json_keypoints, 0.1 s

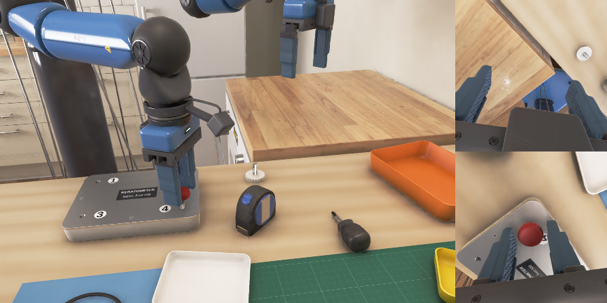R 593 -79 69, 0 0 -100, 46 -89 0, 39. L 589 246 206, 0 0 -100, 0 -100 0, 94. Base. Camera 983 -314 371, -67 58 -47, 67 74 -4
{"right": {"points": [592.9, -79.2, 189.1, 579.2, -52.9, 69.1, 606.3, -105.3, 69.0]}, "left": {"points": [589.1, 245.8, 325.6, 589.0, 188.8, 205.6, 589.0, 302.8, 205.6]}, "base": [0.0, 0.0, 0.000]}

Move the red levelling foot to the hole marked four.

{"right": {"points": [593.2, -79.2, 189.7, 577.4, -51.2, 69.8, 608.6, -106.9, 69.7]}, "left": {"points": [589.0, 245.6, 325.5, 588.9, 188.6, 205.5, 588.9, 302.6, 205.5]}}
